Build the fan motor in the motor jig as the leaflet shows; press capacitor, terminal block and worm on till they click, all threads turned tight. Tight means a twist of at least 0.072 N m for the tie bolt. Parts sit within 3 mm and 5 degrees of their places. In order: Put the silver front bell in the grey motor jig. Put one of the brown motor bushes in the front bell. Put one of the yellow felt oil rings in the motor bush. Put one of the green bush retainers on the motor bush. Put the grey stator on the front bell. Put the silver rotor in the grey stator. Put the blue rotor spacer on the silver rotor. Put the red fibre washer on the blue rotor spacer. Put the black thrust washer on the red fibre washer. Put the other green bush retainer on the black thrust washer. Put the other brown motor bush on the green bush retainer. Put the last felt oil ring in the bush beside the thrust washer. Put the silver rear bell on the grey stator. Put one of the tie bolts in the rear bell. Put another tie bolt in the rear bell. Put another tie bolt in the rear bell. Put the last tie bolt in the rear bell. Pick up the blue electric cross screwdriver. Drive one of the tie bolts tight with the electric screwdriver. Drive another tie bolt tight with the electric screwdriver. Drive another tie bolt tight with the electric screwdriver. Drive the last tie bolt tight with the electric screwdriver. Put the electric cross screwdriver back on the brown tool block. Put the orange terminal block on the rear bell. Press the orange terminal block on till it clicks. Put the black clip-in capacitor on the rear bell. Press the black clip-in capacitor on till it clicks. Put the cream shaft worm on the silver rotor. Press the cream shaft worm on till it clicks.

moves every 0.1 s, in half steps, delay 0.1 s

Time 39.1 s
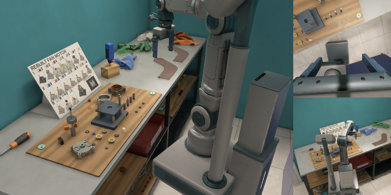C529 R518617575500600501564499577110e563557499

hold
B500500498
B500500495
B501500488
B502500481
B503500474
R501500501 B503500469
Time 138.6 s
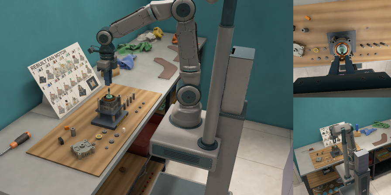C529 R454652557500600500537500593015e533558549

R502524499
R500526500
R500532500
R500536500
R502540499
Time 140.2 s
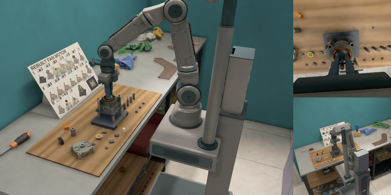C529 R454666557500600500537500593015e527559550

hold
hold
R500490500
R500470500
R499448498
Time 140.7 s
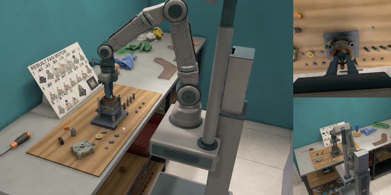C529 R454665557500600500537500593023e527559550

R497432495
R496440478
R490460453
R487496435500500500507
R485532425
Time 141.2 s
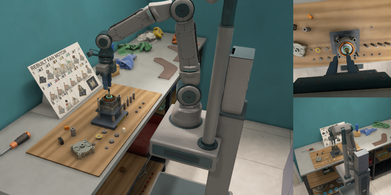C529 R453653551500600500537500593025e533558548

R486562422500500500507
R485582425
R487590430500500500507
R488594435
R488596435
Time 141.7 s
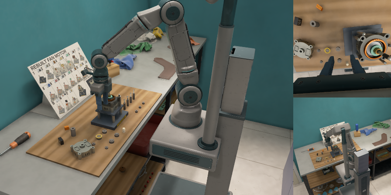C529 R449670532500600500537500593044e521561545

R488596435
R488586441
R492570453e447528466
R494546470
hold
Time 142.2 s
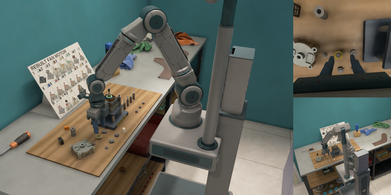C529 R446692517500600500537500593044e503569537

R499504498
hold
hold
R500514496500500500495
R498526492
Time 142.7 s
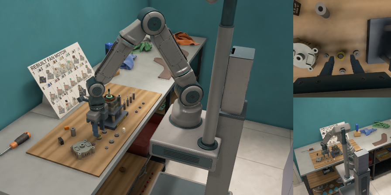C529 R446693517500600500537500593042e502569537

R496528493
R496516497
R500506500
hold
hold
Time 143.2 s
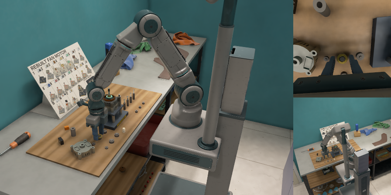C529 R445697516500600500537500593039e499572535

R501500502500500500487
hold
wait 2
R500498500500500500495
hold
hold
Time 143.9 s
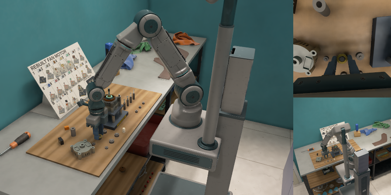C529 R446697516500600500537500593029e499572535

hold
R500476504
R502452513
R507430532
R512424550
R512418565
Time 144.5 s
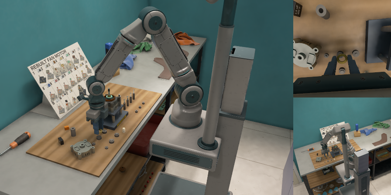C529 R446689518500600500537500593029e505568538

R514414569
R514412569
R514412569
R513414570
R513414570
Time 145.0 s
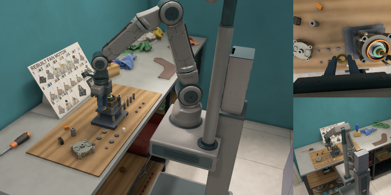C529 R450668535500600500537500593029e522560545

R513418572
R514422573
R513438567499500498500
R509456554
R506478530
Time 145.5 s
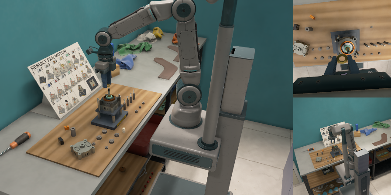C529 R453648553500600500537500593029e535558548

hold
hold
hold
R500520500
R500538500
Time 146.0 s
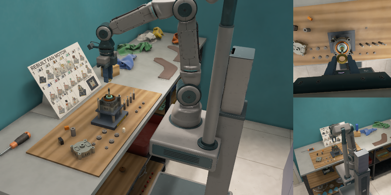C529 R454645557500600500537500593029e536557549

R501548502
R501542502
R501532502
R500526500
R500528500
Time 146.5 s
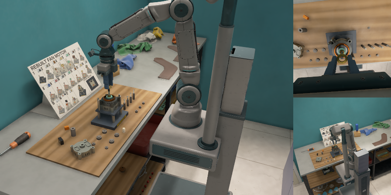C529 R454655557500600500537500593029e532558549

R500534500
R500540500
R500540500
R500534500
R502524499
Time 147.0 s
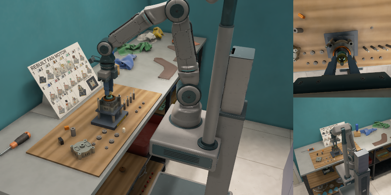C529 R454663557501600500537500593029e528559549

hold
R500504500
hold
hold
R500500500500500500510
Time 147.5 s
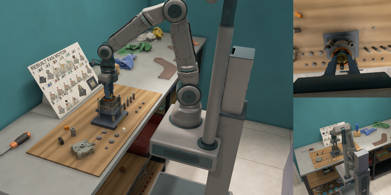C529 R454667557500600500537500593029e526559550

R500500500500500500508
hold
hold
R500496500
R500480500
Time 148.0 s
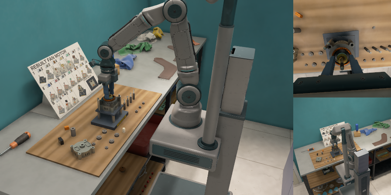C529 R454667557500600500537500593037e526559550

R499458498
R497438495
R495430485500502500500
R485446461500508500500
R479472435500514500518
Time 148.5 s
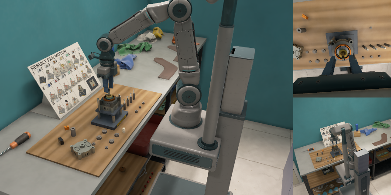C529 R453656556500600500537500593037e532558549

R470504412500518500500
R466524401500522500523
R464544397500522500500
R466558401500522500518
R468566404500520500500
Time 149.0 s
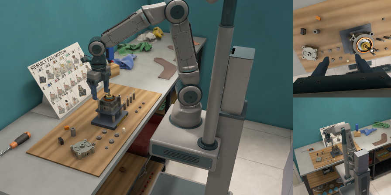C529 R445658532500600500553500585086e521561544

R469566406500520500500
R469566406500520500500
R469566406501520502500
R469566406499520503500
R470564408498520501500
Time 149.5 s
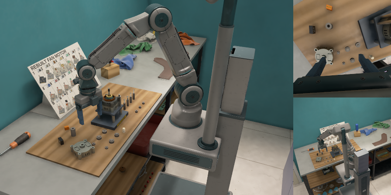C529 R438673511500600501566499575090e507567537

R472554422498516501500
R479542439500512500500
R487522466
hold
hold
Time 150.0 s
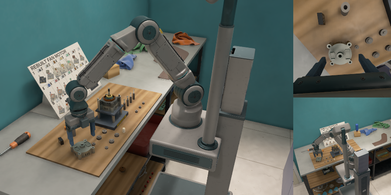C529 R432685493501600500575499567090e495576526

hold
hold
R498520496
R497540495
R497556495
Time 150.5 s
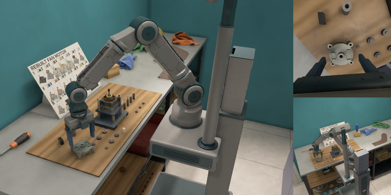C529 R432687493500600500574500567090e495576526

R498552496
R500540500
R500526500
R501512502
hold
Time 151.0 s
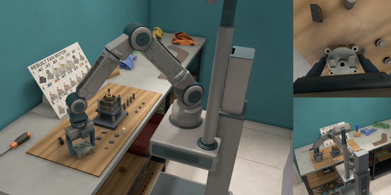C529 R432698492500600500574500567090e490581523

hold
hold
R500500500500502500478
hold
hold
hold
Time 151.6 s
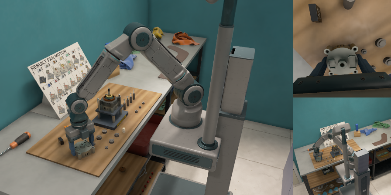C529 R432698492500600500575500566078e490581523

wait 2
R501474506500494500500
R504448513500488500500
R509436527498476501500
R513446536500466500500
R514458542500462500500
R515462544500462500500
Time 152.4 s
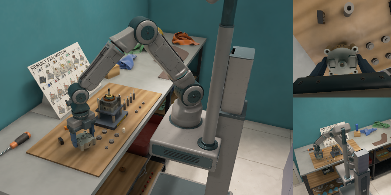C529 R433688497500600500564500577078e495575529

R515464544500462500500
R515462544500460500500
R515464544500460500500
R515464544500460500500
R515464544499462498500
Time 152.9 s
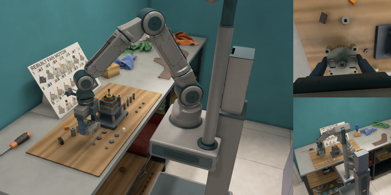C529 R437679507499600500535500594078e503569537

R514462542499462498500
R515464544500462500500
R515464544500460500500
R515464544500460500500
R515464544500460500500
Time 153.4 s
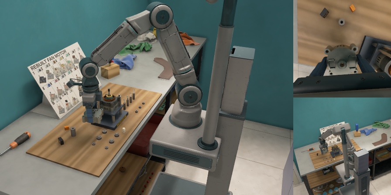C529 R441670518500600500501500600078e511564544

R515464544500462500500
R514464542500462500500
R513464545500460500500
R515464544500460500500
R515464544500460500500
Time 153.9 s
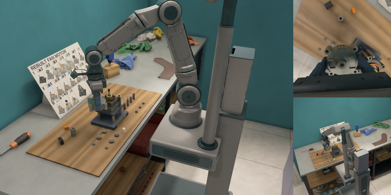C529 R444661529500600500468500595078e520561548

R514464542500462500500
R514466542500462500500
R515468544500462500500
R515476544500460500500
R515482544500460500500
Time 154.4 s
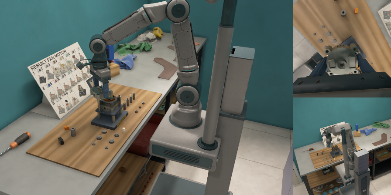C529 R448653540500600500438500578078e528559549

R515488544500460500500
R515492544500462500500
R513496545500462500500
R514500542500462500500
R513500536500468500500
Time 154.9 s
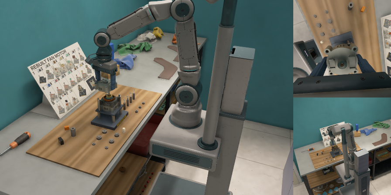C529 R452650551500600500415500553078e533558550

R509500527500476500500
R505500515500486500500
hold
R501498502
hold
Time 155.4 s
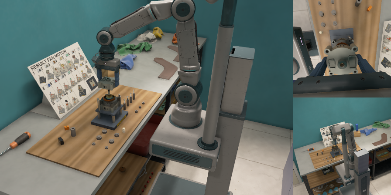C529 R454650557500600500407500536078e534558550

hold
R500518500
R499536498
R501542497
R502532499
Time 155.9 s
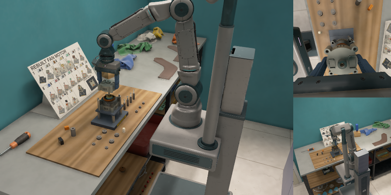C529 R453655557500600500407500537078e533558551

R502528499
R500528500
R500532500
R500532500
R500528500
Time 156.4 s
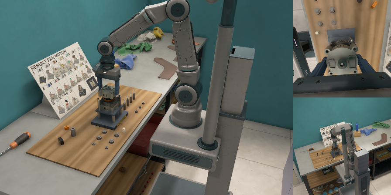C529 R454663557500600500407500536078e529559552

R500520500
R500516500
R500514500
R500510500
hold
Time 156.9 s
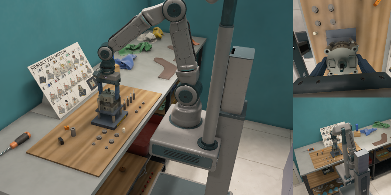C529 R454668557500600500407500536078e526559553

hold
R501502502499500498514
hold
hold
hold
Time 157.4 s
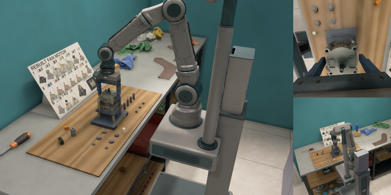C529 R454668557500600500407500536092e526560553

R500496500
R500480500
R500462500500502500500
R504450504501512502500
R509452513500522500500
R514464520500532500500
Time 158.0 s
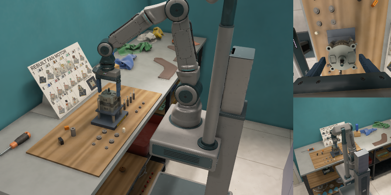C529 R454661558500600500409500541092e531558551

R513480522500538500477
R513492521500540500500
R513498521500538500469
R515500521500538500500
R515500521500538500477
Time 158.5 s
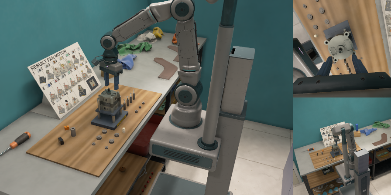C529 R457657562500600500424500565046e534558551

R515500521499540498500
R513500522499540498500
R514500524502540499500
R516498523502540499500
R515500521500540500500
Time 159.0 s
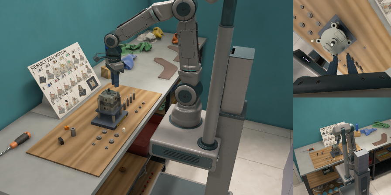C529 R461657568500600500451500587023e537557551

R515500521500540500500
R515500521500538500500
R515500521500538500500
R513502522500538500500
R513504522502538499500
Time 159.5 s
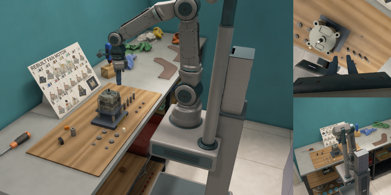C529 R465657573500600500483500599023e539557550

R515506521502540499500
R515512521500540500500
R515528521500540500500
R513546522500538500500
R513572518499534498500
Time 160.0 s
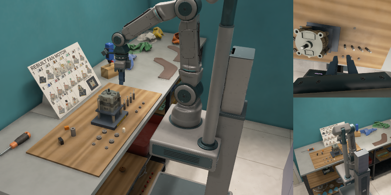C529 R468660579500600500517500598023e539557551

R513588516500528500500
R507586510500516500500
R502568504
R500540500500502500500
hold
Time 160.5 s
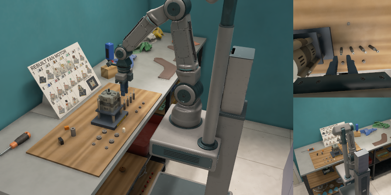C529 R470679582500600500536500593023e529559557

hold
hold
hold
R499514498
R497528495
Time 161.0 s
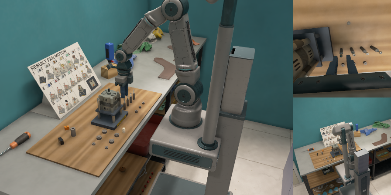C529 R470681582500600500537500593023e527560558

R497528495
R499518498
hold
hold
hold
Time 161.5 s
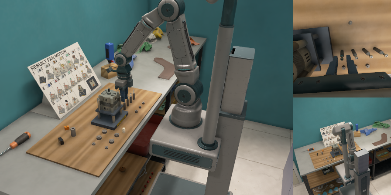C529 R470686581500600500537500593023e523561560

R500500500500500500477
hold
hold
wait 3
R500478500
R500454500
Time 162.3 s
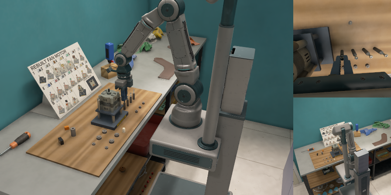C529 R470685582500600500537500593008e524561559

R499434498
R498430496
R494424483
R491418469
R487414457
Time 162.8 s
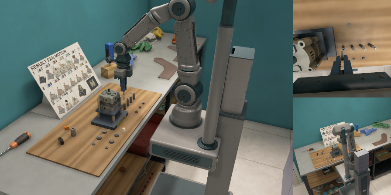C529 R469668579500600500537500593008e534558554

R486412453
R484412450
R484414450
R486432453
R488454459
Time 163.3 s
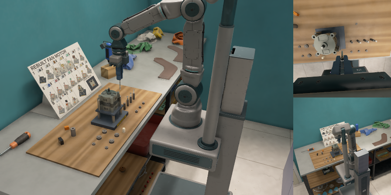C529 R466647567500600500537500593008e545557547

R489484470
R492506479500498500500
R497514490
hold
R500500500
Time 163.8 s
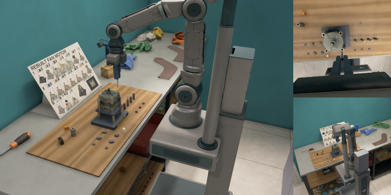C529 R464644561500600500536500593008e546557546

hold
hold
hold
R502512499
R502524499
R502526499
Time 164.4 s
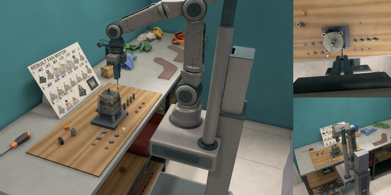C529 R464645561500600500536500593008e545557547

R501522502
R501524502
R500530500
R500536500
R500538500
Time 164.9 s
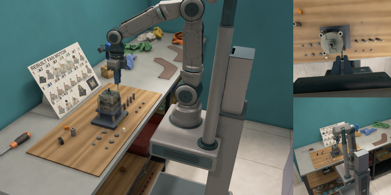C529 R464653561500600500536500593008e542557548

R500536500
R502536499
R500528500
R500520500
hold
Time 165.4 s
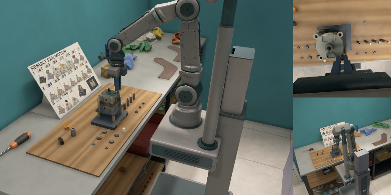C529 R464661561500600500536500593008e539557549

R500504500
hold
hold
hold
R500498500500502500510
R500498500500502500509
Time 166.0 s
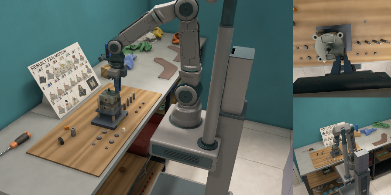C529 R464662561500600500536500593013e538557549

R500500500500500500500
hold
R501492502
R503478505
R506472517
R510478533
